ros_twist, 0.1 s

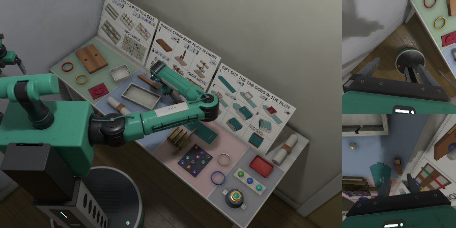R 450 -503 68, -16 -47 -87, 95 -32 0, 44. L 419 299 297, 0 0 -100, 0 -100 0, 110. Base. Camera -542 -501 1456, 53 2 -85, 2 -100 -1

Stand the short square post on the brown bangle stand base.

right_twist: {linear: {x: 0.002, y: -0.002, z: -0.106}, angular: {x: -0.04, y: -0.04, z: -0.04}}
right_gripper: {position: 0.044}
left_twist: {linear: {x: 0.000, y: 0.000, z: 0.000}, angular: {x: 0.00, y: 0.00, z: 0.00}}
left_gripper: {position: 0.110}
cmd_vel: {linear: {x: 0.000, y: 0.000}, angular: {z: 0.00}}
